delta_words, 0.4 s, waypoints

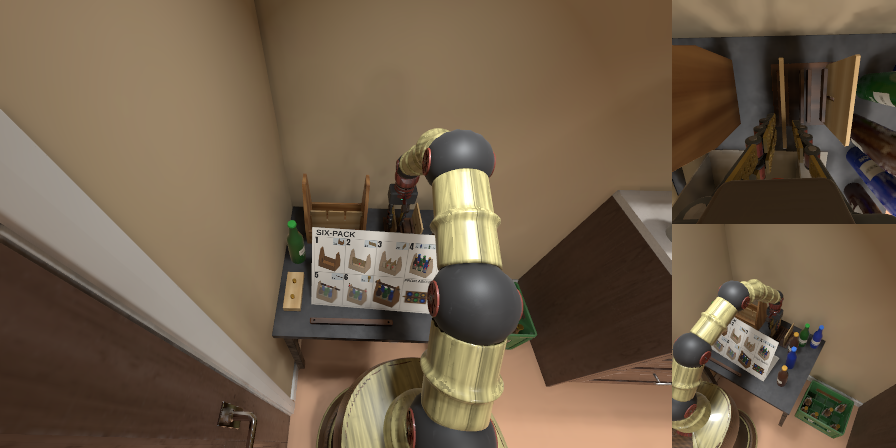R 230 881 684, 1 100 0, 100 -1 -1, 26. Base. Camera 1764, 0 80 60, 100 0 0

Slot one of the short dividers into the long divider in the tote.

R down 8 tipaway 0 close 15 B501500500
